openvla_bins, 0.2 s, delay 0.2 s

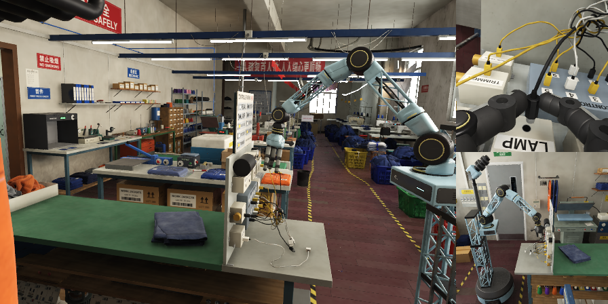R 232 71 1787, -18 97 17, -9 16 -98, 9, tips 0 -16 174, 30 94 177, 0 17 176, -30 95 176. Base. Camera 702, 3 -99 -15

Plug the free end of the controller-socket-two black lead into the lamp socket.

125 134 129 128 128 128 0 128 128 128 128 128 128 128 128 128 128 128 128 128 128 128
